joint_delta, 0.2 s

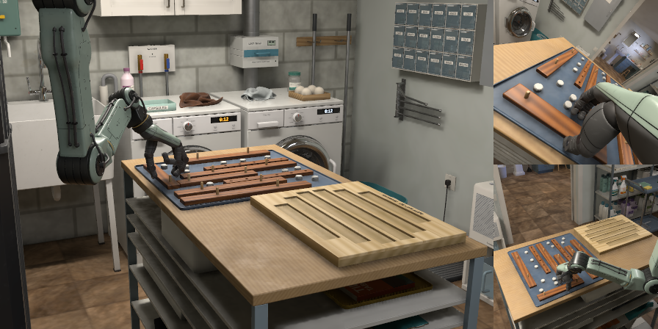R joints -64 -1 114 -30 -91 50, 357 358 30, -1 0 -100, 99 12 -1, 47, tips 19 23 149, 31 89 150, 8 89 149, -13 48 80. Torso joints 736. Base. Camera 27 -1492 568, 30 92 -27, 95 -31 0

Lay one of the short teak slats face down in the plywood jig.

R500498496499506503499t500501500i500500499m500500500r500500500 B500500500
